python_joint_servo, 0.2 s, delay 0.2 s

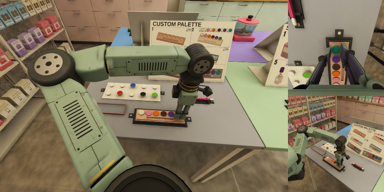R joints -49 107 77 128 69 89 9, 564 -118 37, 0 0 -100, -100 0 0, 26. Torso joints 564. Camera 235 6 473, 68 5 -73, 7 -100 0
arm.servo_j([-0.849, 1.874, 1.348, 2.240, 1.199, 1.550, 0.150])
arm.gripper.move(0.026)
torso.move(0.564)

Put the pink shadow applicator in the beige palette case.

arm.servo_j([-0.849, 1.873, 1.350, 2.241, 1.201, 1.549, 0.149])
arm.gripper.move(0.041)
